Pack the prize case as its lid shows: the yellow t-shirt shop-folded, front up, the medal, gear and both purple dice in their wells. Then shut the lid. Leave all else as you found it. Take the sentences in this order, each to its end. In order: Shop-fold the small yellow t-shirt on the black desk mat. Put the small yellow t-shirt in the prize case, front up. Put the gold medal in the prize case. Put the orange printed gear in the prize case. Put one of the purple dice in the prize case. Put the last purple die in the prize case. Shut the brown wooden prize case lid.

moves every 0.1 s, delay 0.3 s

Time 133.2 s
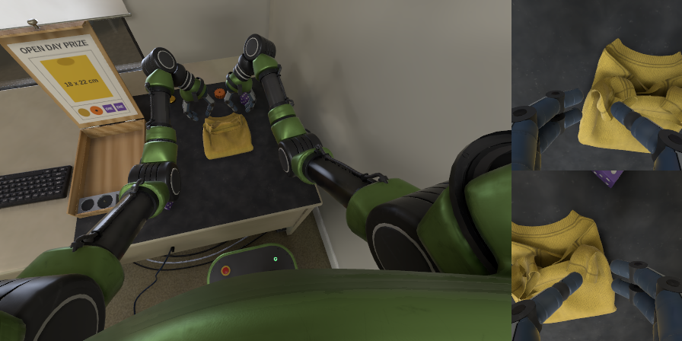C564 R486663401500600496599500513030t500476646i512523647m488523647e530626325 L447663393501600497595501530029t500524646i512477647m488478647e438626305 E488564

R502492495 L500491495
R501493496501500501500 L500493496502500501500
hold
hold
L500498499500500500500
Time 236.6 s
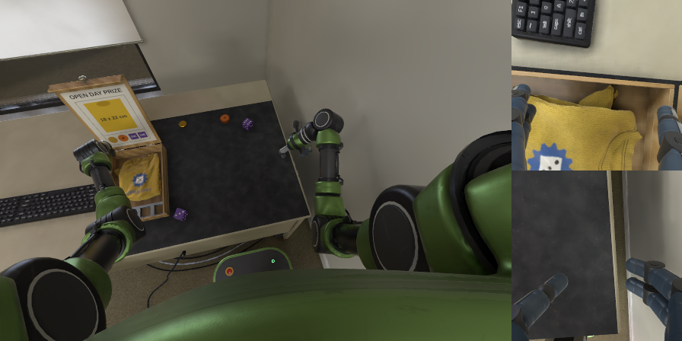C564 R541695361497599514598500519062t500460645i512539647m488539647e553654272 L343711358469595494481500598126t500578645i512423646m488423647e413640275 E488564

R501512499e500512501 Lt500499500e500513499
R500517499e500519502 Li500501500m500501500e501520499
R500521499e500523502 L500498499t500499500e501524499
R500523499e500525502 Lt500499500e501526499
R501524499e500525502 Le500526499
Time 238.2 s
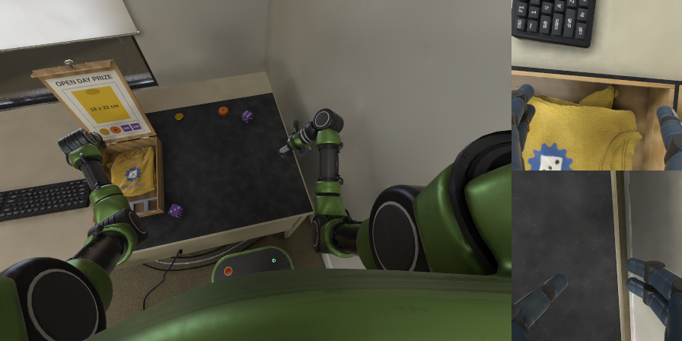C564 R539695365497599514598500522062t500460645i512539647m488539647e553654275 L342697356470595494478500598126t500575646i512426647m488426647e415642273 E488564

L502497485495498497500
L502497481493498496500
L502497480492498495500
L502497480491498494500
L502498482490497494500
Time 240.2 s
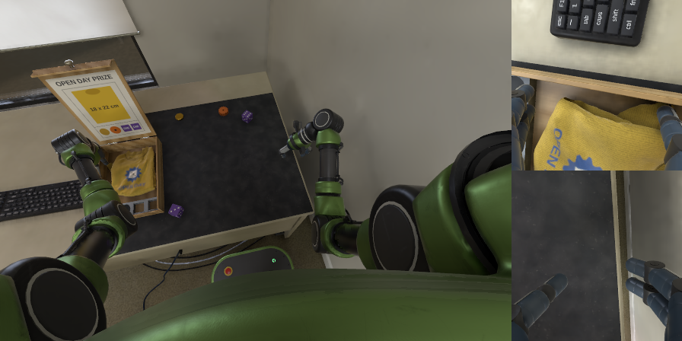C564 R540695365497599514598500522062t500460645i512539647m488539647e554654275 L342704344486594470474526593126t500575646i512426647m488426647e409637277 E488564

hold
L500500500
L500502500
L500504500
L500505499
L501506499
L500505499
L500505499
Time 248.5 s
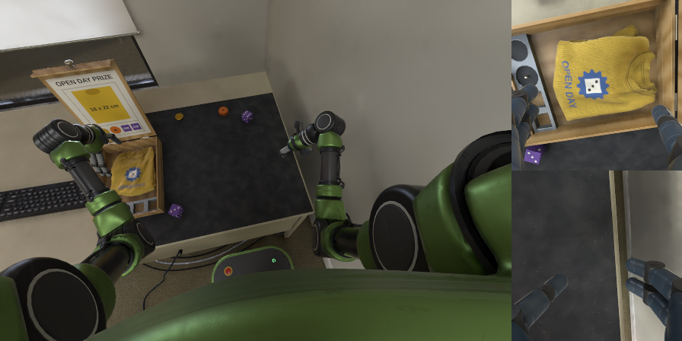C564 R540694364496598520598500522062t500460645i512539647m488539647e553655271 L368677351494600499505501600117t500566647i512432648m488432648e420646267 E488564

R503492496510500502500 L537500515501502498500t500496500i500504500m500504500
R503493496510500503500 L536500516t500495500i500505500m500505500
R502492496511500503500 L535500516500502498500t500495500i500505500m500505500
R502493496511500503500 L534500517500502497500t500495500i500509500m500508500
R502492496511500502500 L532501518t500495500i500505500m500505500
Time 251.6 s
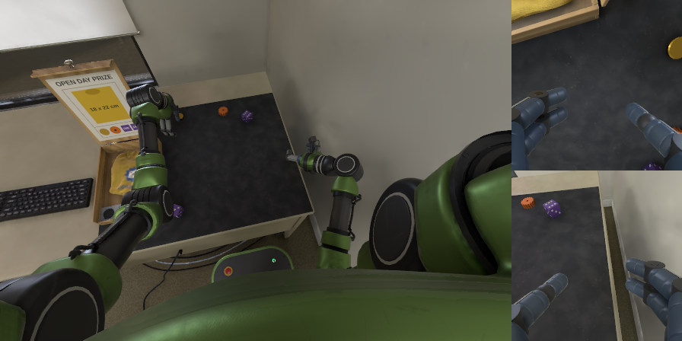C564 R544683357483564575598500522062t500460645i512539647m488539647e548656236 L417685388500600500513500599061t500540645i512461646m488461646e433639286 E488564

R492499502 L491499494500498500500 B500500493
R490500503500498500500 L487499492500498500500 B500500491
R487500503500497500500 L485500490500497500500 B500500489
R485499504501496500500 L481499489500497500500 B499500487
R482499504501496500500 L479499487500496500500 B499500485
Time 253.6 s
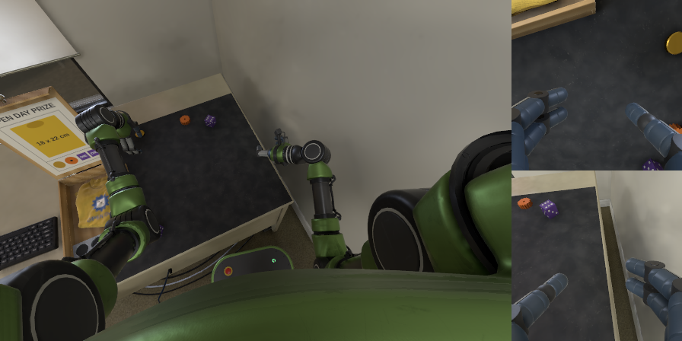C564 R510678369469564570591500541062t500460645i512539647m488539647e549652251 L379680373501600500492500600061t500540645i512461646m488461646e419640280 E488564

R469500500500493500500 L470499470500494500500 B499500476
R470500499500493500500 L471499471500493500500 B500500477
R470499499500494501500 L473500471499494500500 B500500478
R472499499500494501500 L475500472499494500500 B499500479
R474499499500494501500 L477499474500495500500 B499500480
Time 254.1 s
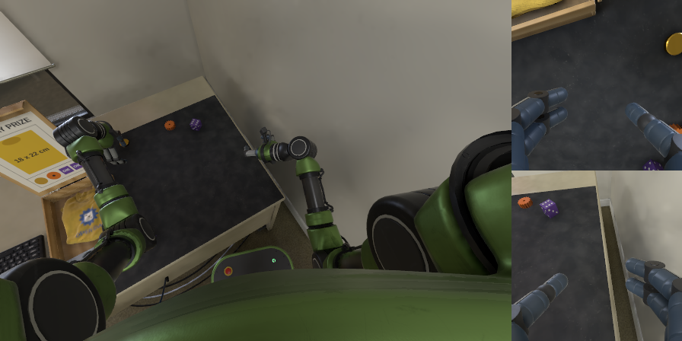C565 R500682364462564566587500550062t500460645i512539647m488539647e553656251 L369684355500600500483500599061t500540645i512461646m488461646e420646268 E488564

R476498498500494500500 L479498474500495500500 B499500482
R478499497500495500500 L481498476500495500500 B500500483
R480500497500496500500 L483499479500495500500 B500500485
R482500498500496500500 L485500481 B500500487
R485500498 L487500483500497500500 B499500489
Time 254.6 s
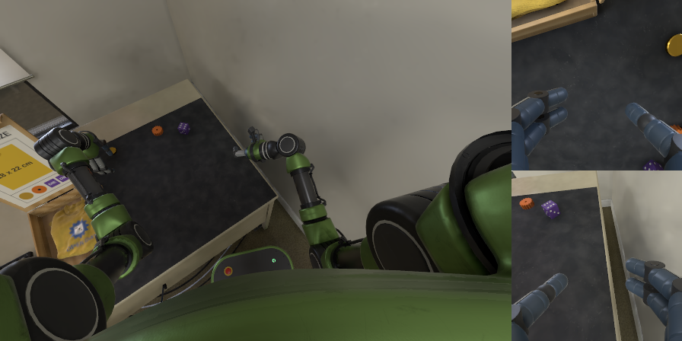C565 R493680365456564563582500557062t500460645i512539647m488539647e556655258 L363683346500600500475500597061t500540645i512461646m488461646e422645264 E488564

R488499498500497500500 L489499485500497500500 B499500490
R490499498 L492498487 B500500492
R493499498 L494498491 B500500495
R495499499500499500500 L496499494 B500500497
hold
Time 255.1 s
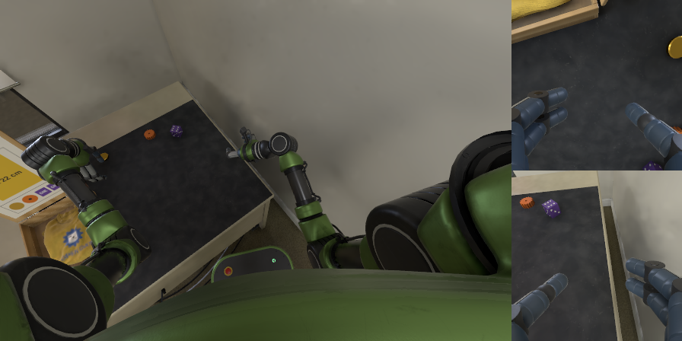C565 R486680364453565561579500561062t500460645i512539647m488539647e555655260 L357683338500600500470500595061t500540645i512461646m488461646e421646261 E488564

hold
hold
hold
hold
hold
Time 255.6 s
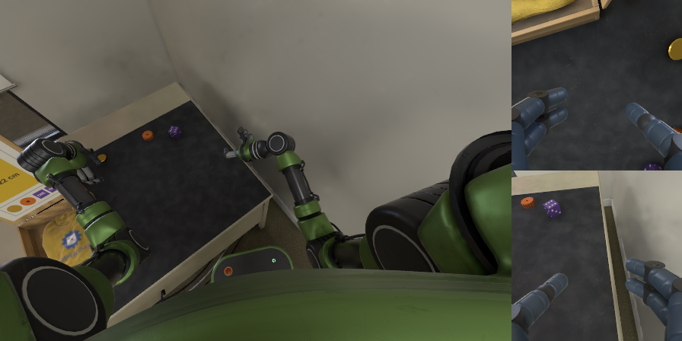C564 R479682364454565561579500561062t500460645i512539647m488539647e548656260 L350684338500600500470500595061t500540645i512461646m488461646e414648261 E488564

hold
R501499499e499505502 L501498499e499504502
Re499509502 Le498508502
Re499514503 Le497512503
Re499516504 Le496514504
Re498518504 Le496516504
Re498521505 Le495518505
R501498499e498523506 Le495520506
Re497525507 Le494521507
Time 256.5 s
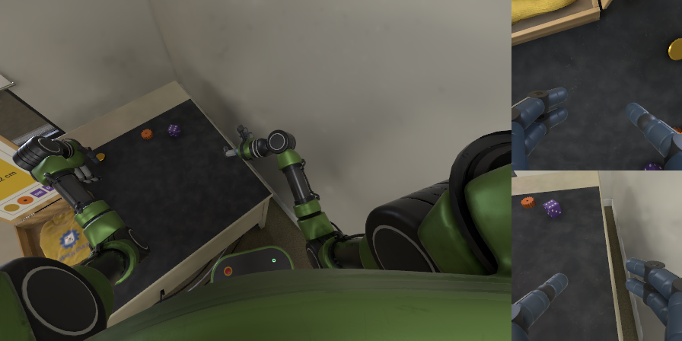C564 R479674367453565560579500561062t500460645i512539647m488539647e549653264 L351676341500600500470500595061t500540645i512461646m488461646e414644265 E488564

Re497527508 Le493522507
Re497528509 Le492523508
Re496529510 Le492523509
Re496529511 Le492523509
Re496528512 Le491523509
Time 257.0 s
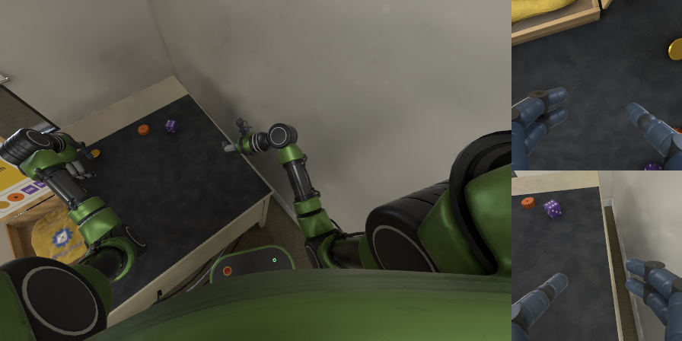C564 R482669366453565560579500561062t500460645i512539647m488539647e550658265 L353672340500600500470500595061t500540645i512461646m488461646e415648266 E488564

Re496528512 Le491522509
Re495528513 Le491522510
Re495528514 Le491522510
Re495528515 Le490521510
Re494527515 Le490521511
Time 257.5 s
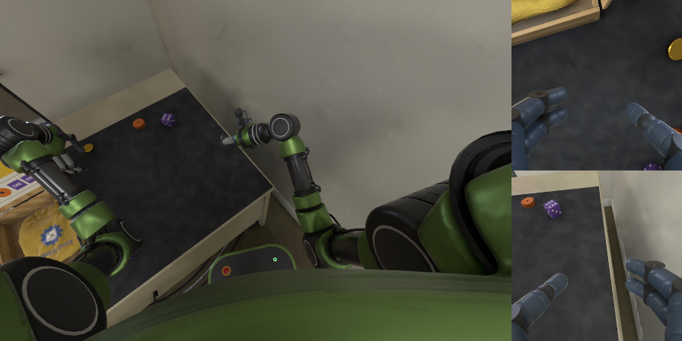C564 R480656365453565560579500561062t500460645i512539647m488539647e547656269 L351659338500600500469500595061t500540645i512461646m488461646e410644267 E488564

Re494527516 Le490520511
R501500499e494525516 Le490519510
Re495522515 Le491517509
Re495519513 Le492514508
R501500499e496515511 Le494511507
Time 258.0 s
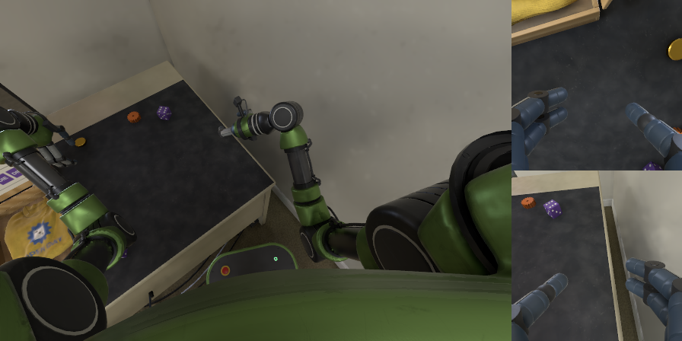C564 R481640368453565560579500561062t500460645i512539647m488539647e546650277 L352643341500600500470500595061t500540645i512461646m488461646e407636274 E488564

Re497512509 L501500499
hold
hold
hold
hold
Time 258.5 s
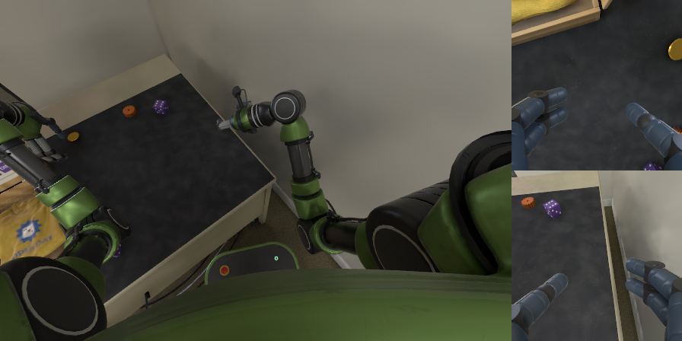C563 R480634366454565561580500561062t500460645i512539647m488539647e543650278 L351636341500600500470500596061t500540645i512461646m488461646e404634275 E488564

E503499
E520495
E550487
E586478
E616470
E632466
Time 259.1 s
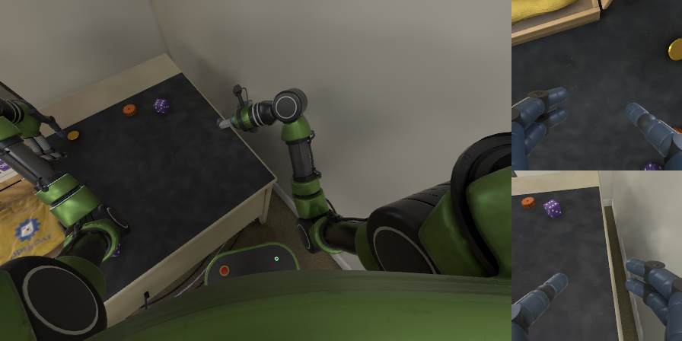C563 R481632366454565561580500560062t500460645i512539647m488539647e543649278 L352635341500600500471500596061t500540645i512461646m488461646e404633276 E490563

E631466
E612471
E578480
hold
hold
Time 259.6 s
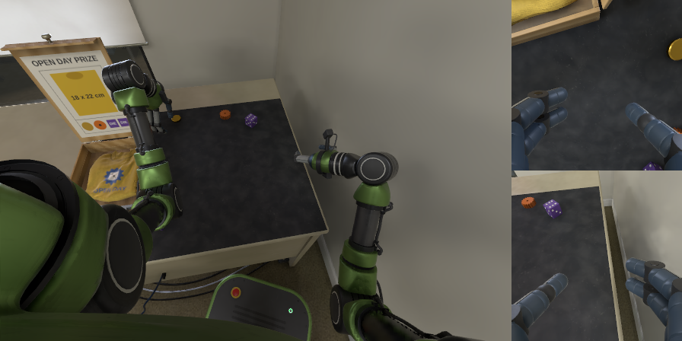C557 R543634359486565575598500518062t500460645i512539647m488539647e559650252 L416637394500600500517500599061t500540645i512461646m488461646e433634313 E524555

hold
hold
R500500499
hold
hold
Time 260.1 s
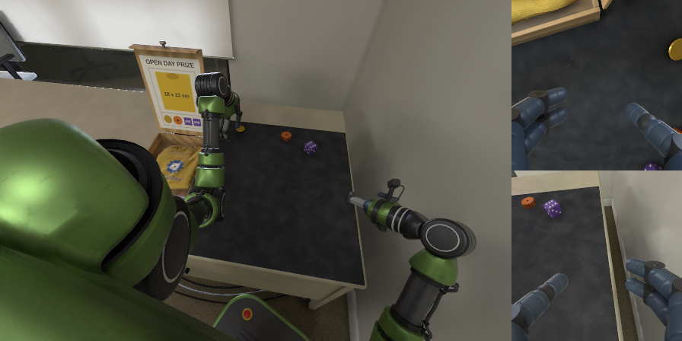C552 R583639335513565575599500483062t500460645i512539647m488539647e562655229 L477641412500600500550500587061t500540645i512461646m488461646e464639329 E535552

L501499501
L502499503
L504499507
L505500511501499501500
L506501516
L507502520
L508504523501499501500
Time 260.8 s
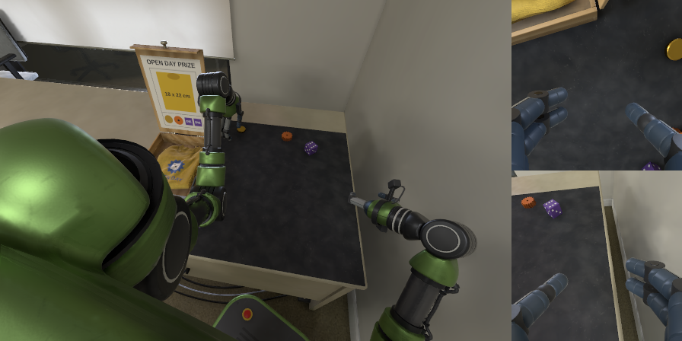C552 R583639334513565575598500482062t500460645i512539647m488539647e561655228 L478642414500600500550500586061t500540645i512461646m488461646e465638331 E535552

L508506526501498501500
L508507528502498502500
L508508528502498502500
L508509528
L507509527501498502500
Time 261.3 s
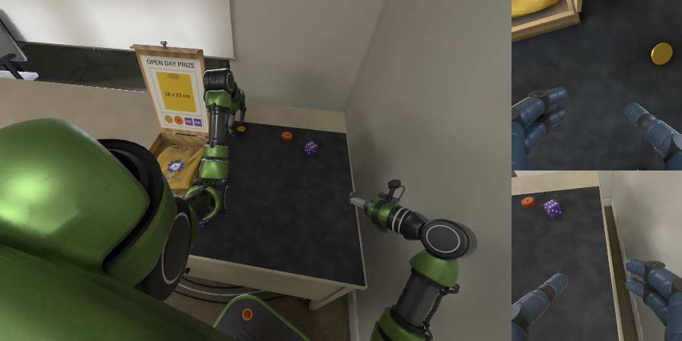C552 R583639334513565575598500482062t500460645i512539647m488539647e561655228 L481644423499600500548500587061t500540645i512461646m488461646e467635335 E535552

L506510527501498502500
L506510526502498502500
L505511526
L505512525502499501500
L504513525501499501500
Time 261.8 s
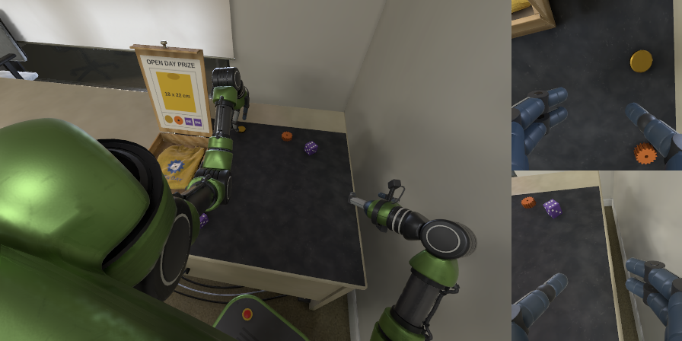C552 R583639334513565575598500482062t500460645i512539647m488539647e561655228 L484648434496600501546501589061t500540645i512461646m488461646e469629340 E535552

L503514524501498501500
L501515524
L500516523
L499517522501499501500
L499517520
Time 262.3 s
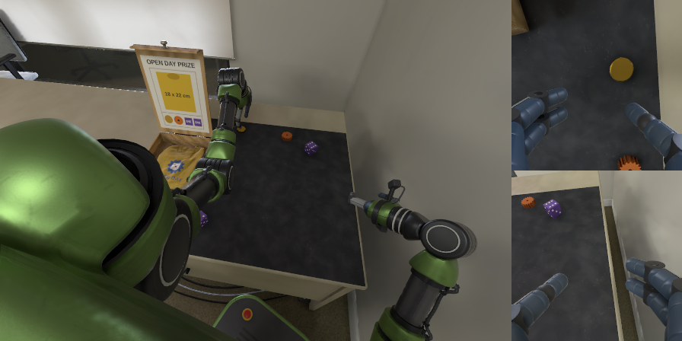C552 R583639334513565575598500482062t500460645i512539647m488539647e561655228 L485653444495600502545500589061t500540645i512461646m488461646e470624345 E535552

L498515517501499501500
L498513514501499500500
L498510511501499500500
L499509508
L499505506
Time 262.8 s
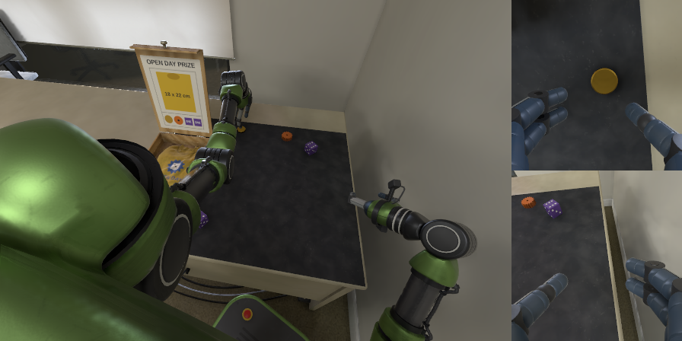C552 R583639334513565575598500482062t500460645i512539647m488539647e561655228 L485659451494600502544501590061t500540645i512461646m488461646e471619349 E535552

hold
L500500500
hold
hold
hold
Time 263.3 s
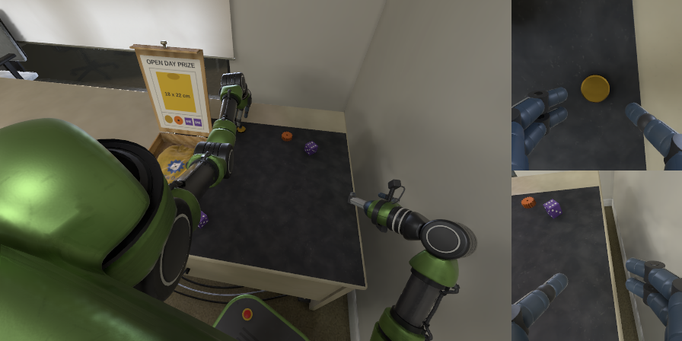C552 R583639334513565575598500482062t500460645i512539647m488539647e561655228 L484662455494600503543500590061t500540645i512461646m488461646e470615351 E535552

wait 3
L500500499t500499500i500501500m500501500
L500502499
L499506499499499499500
L498508499
L497510500499499498500
L497511500499500498500
L497512500499500498500
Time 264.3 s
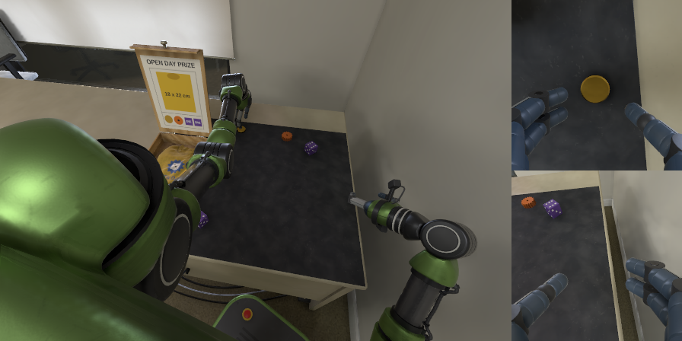C552 R583639334513565575598500482062t500460645i512539647m488539647e561655228 L484664455494600502543500590060t500539646i512462646m488462646e470615351 E535552

L497511500499500498500
L497511500
L497511500499500499500
L497510500499500499500
L498507499
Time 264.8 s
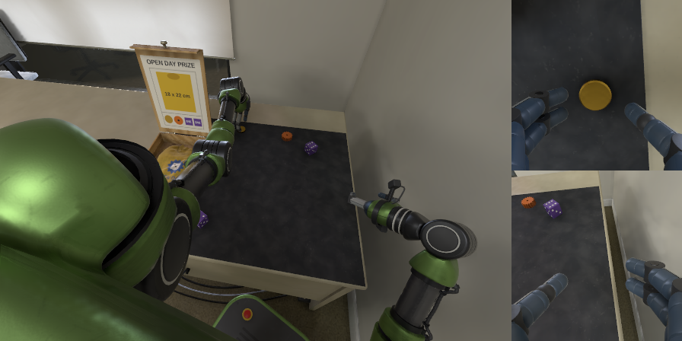C552 R583639334513565575598500482062t500460645i512539647m488539647e561655228 L483668455496600501542501591060t500539646i512462646m488462646e469614352 E535552

L499504499
hold
hold
hold
hold
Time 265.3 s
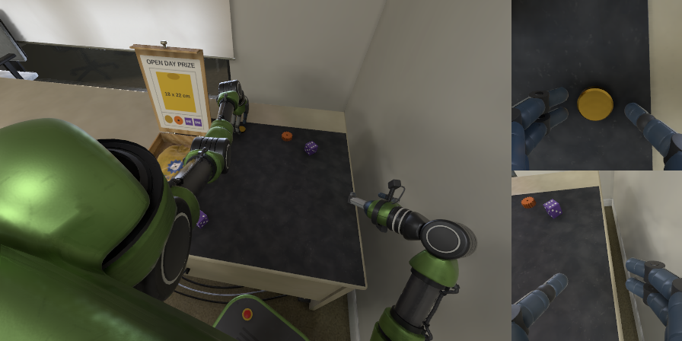C552 R583639334513565575598500482062t500460645i512539647m488539647e561655228 L482672455498600499542502591060t500539646i512462646m488462646e469613353 E535552

L500499498
L500500498
L500501498500500499500
L500502499
L499503499
hold
L500502498
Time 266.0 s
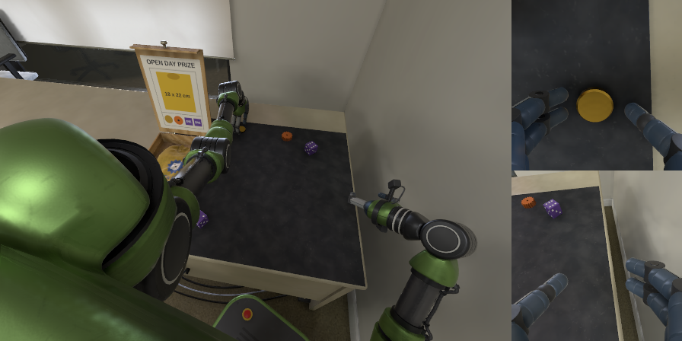C552 R583639334513565575598500482062t500460645i512539647m488539647e561655228 L482673456498600500542501591060t500539646i512462646m488462646e468613353 E535552

L500502499
L500503498
L500503499
hold
L500498498t500501500
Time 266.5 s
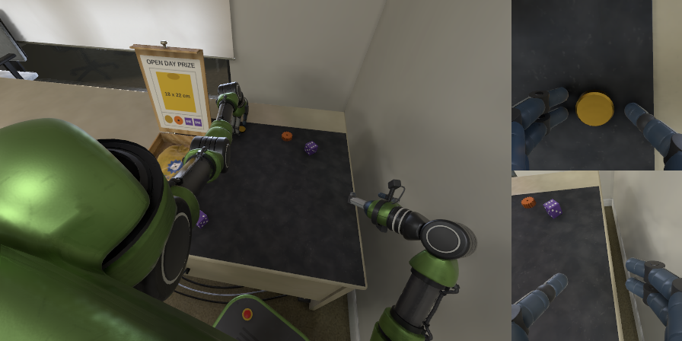C552 R583639334513565575598500482062t500460645i512539647m488539647e561655228 L482674456498600499542501591060t500539646i512462646m488462646e468612354 E535552

L500498498
hold
hold
hold
hold
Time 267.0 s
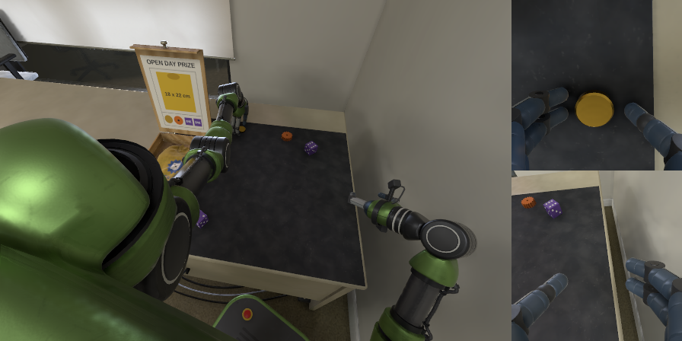C552 R583639335513565575598500482062t500460645i512539647m488539647e561655228 L482674456499600500542501591060t500539645i512462646m488462646e468612354 E535552

Lt500497500i500503500m500503500
Lt500488500i500512500m500512500
hold
Lt500488500i500512500m500512500
Lt500498500i500502500m500502500
Lt500496499i500502499m500503499
Lt500493497i500503498m500505498
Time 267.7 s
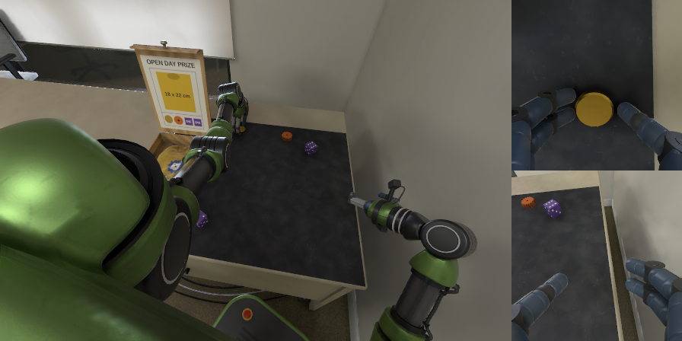C552 R583639334513565575598500482062t500460645i512539647m488539647e561655228 L482674456498600500542501591041t500530645i512471647m488471647e468612354 E535552

Lt500491497i500506498m500507498
Lt500490497i500507499m500509498
Lt500491498m500510498
hold
Lt500495499i500503500m500507499
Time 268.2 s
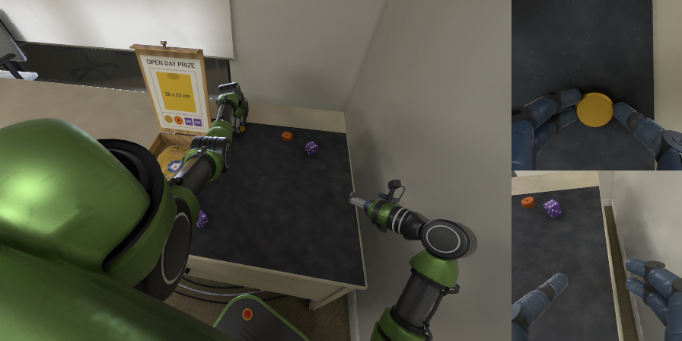C552 R583639334513565575598500482062t500460645i512539647m488539647e561655228 L482674456498600499542501591034t500526644i512475645m488473646e468612354 E535552

hold
hold
Li500503499
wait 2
L501497498
L501495498
L501492497
L502489497
L502487496501500501500
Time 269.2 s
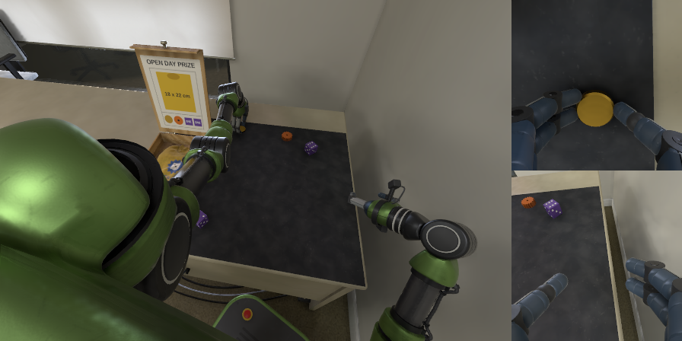C552 R583639334513565575598500482062t500460645i512539647m488539647e561655228 L482674456498600499542501591034t500526645i512476646m488473647e468612354 E535552

L502487496
L502486496
L502486496500500501500t500493499i500505499m500508498
L502486496t500492498m500509498
L502487497t500491498i500506499
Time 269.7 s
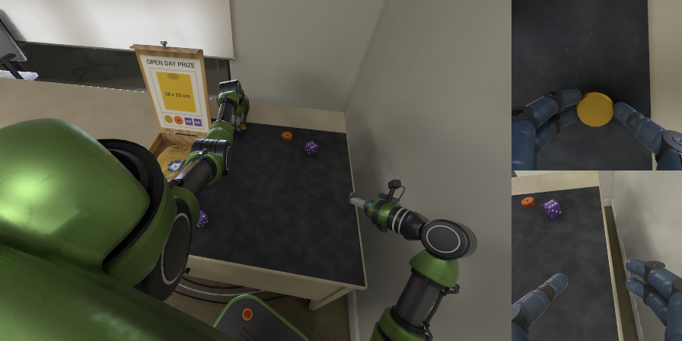C552 R583639334513565575598500482062t500460645i512539647m488539647e561655228 L483671455498600500542501591034t500526645i512476646m488473647e469614352 E535552

L502489497t500490498m500510498
L502491498i500506499
L501493498i500507498
hold
hold
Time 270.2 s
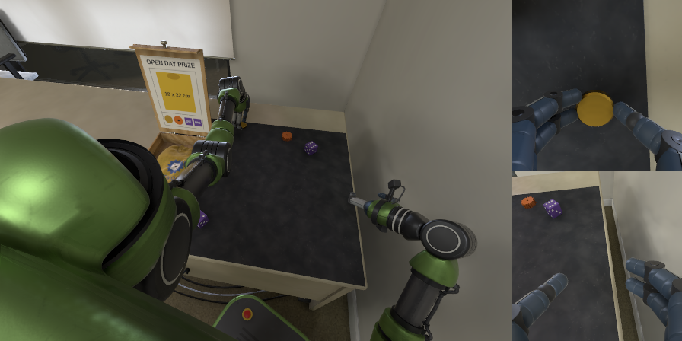C552 R583639334513565575598500482062t500460645i512539647m488539647e561655228 L483666454497600500542501591034t500526645i512476646m488473647e469615352 E535552

hold
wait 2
L501496496
L501494494501500501500
L502492491
L503491489
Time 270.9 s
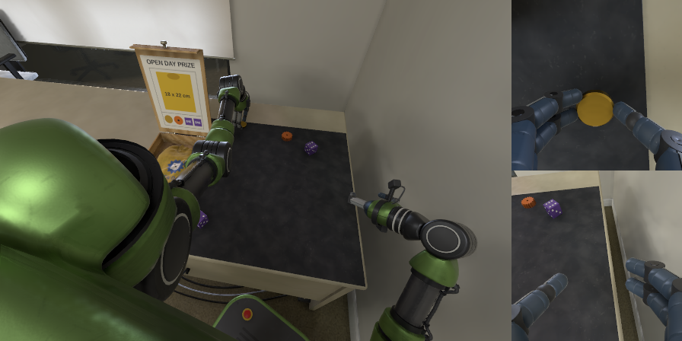C552 R583639334513565575598500482062t500460645i512539647m488539647e561655228 L484666454497600500542501591034t500526645i512476646m488473647e469615352 E535552

L503489486
L503486483
L503485479
L503483476
L501483471
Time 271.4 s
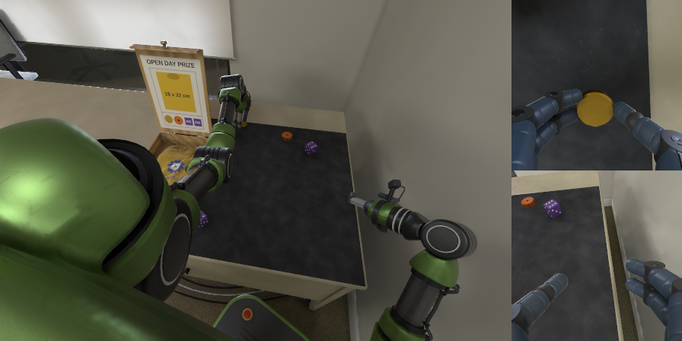C552 R583639334513565575598500482062t500460645i512539647m488539647e561655228 L484663450496600501542501591034t500526645i512476646m488473647e470619349 E535552

L500482467
L497483463501500500500
L495484459
L491485453502499499500
L488486448502499499500
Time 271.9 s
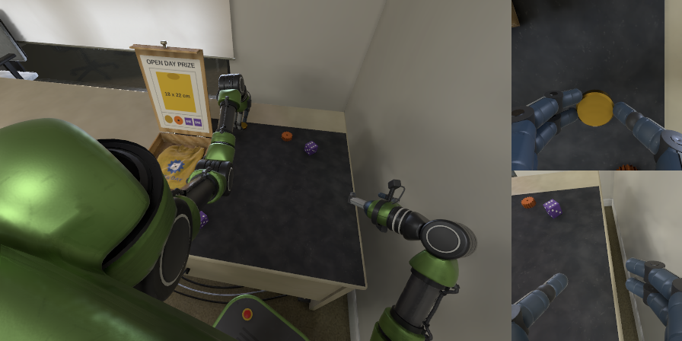C552 R583639334513565575598500482062t500460645i512539647m488539647e561655228 L485657440496600501542500591034t500526645i512476646m488473647e470628342 E535552

L485486442502498499500
L483487439502498499500
L481488436503498499500
L479490434503498499500
L478492434503498499500
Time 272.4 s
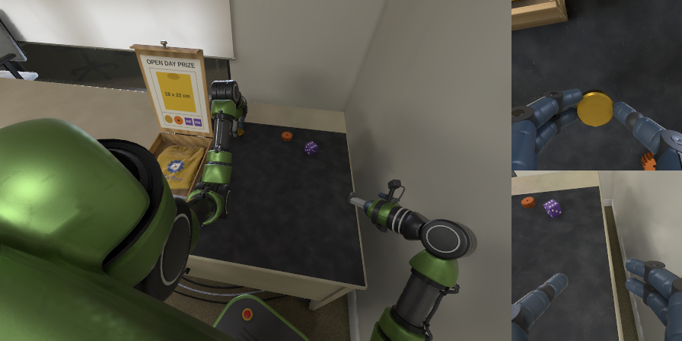C552 R583639334513565575598500482062t500460645i512539647m488539647e561655228 L481652423497600504541497591034t500526645i512476646m488473647e468638331 E535552

L477493435502498499500
L476495438502498499500
L474497442501497499500
L469499446501497499500
L463499449500496499500
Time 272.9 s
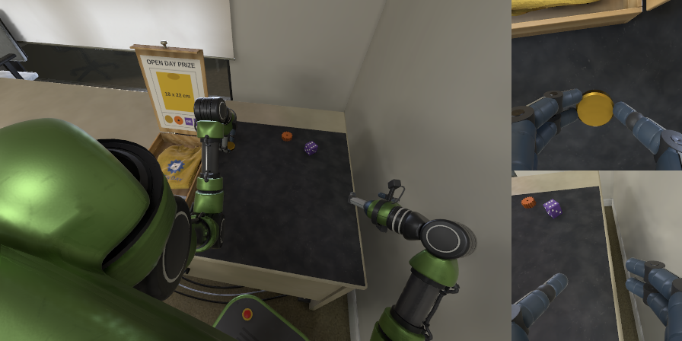C552 R583639334513565575598500482062t500460645i512539647m488539647e561655228 L473649400499600509539492592034t500526645i512476646m488473647e464649314 E535552

L456500452500496499500
L451500455500496499500
L446500458500496499500
L442500462500495499500
L440500465500495499500
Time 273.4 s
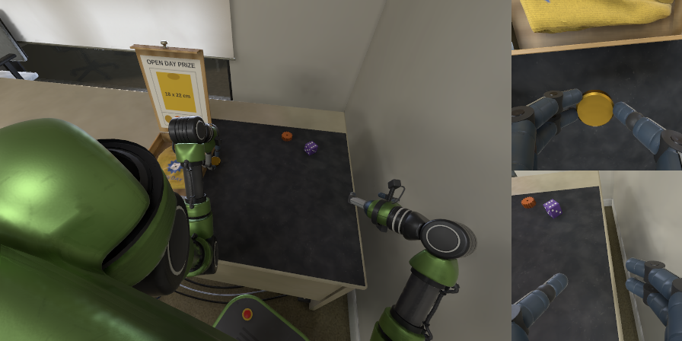C552 R583639335513565575598500482062t500460645i512539647m488539647e562655229 L460649380500599510534490593034t500526645i512476646m488473647e460655298 E535552

L440501468500495499500
L441500472500496499500
L444501476500496499500
L447501480499496500500
L451502483499496500500
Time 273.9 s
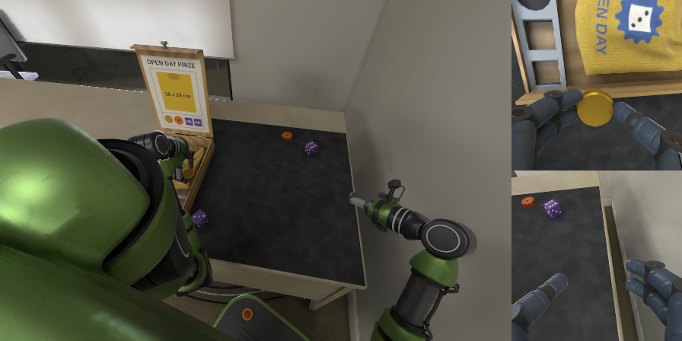C552 R584639335513565575598500482062t500460645i512539647m488539647e562655229 L436649366501599511528489595034t500526645i512476646m488473647e455657287 E535552

L454503486498497501500
L456504487497497501500
L456506489496497501500
L457507490496497501500
L458509492496498501500
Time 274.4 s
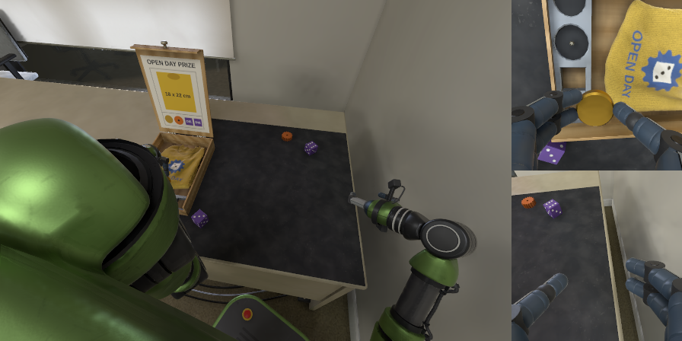C552 R584639335513565575598500482062t500460645i512539647m488539647e562655229 L417650360501600509524491597034t500526645i512476646m488473647e450656288 E535552

L461509494497498501500
L464510496497498501500
L467509498
L471509500498498501500
L475508501498498501500
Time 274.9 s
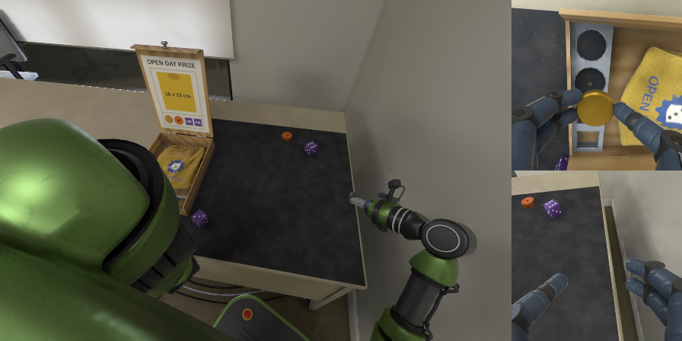C552 R584639335513565575598500482062t500460645i512539647m488539647e562655229 L402654357501600505521495598034t500526645i512476646m488473647e445655290 E535552

L479507501
L482506501498499500500
L485504501
L489503502
L493502501
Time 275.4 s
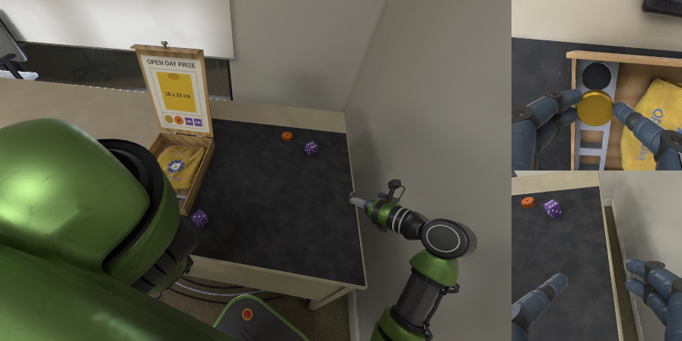C552 R584639335513565575598500482062t500460645i512539647m488539647e562655229 L392658357500600502519498598034t500526645i512476646m488473647e441653293 E535552

L497500500500499501500
hold
L500499499
hold
hold
